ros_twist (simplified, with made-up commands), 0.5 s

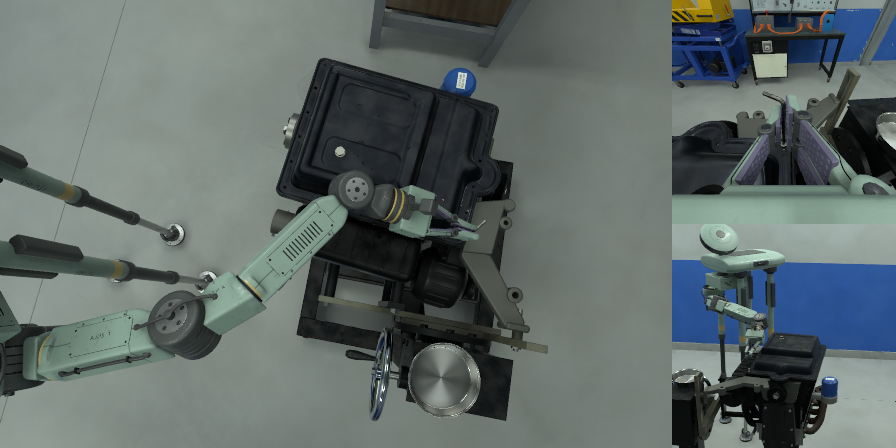R 507 833 1028, 72 62 -32, 65 -76 -1, 4. Camera 476 552 1885, -14 9 -99, 56 83 0

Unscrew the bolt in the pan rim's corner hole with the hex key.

twist: {linear: {x: -0.002, y: 0.000, z: -0.008}, angular: {x: 0.00, y: 0.00, z: 0.00}}
gripper: {position: 0.000}
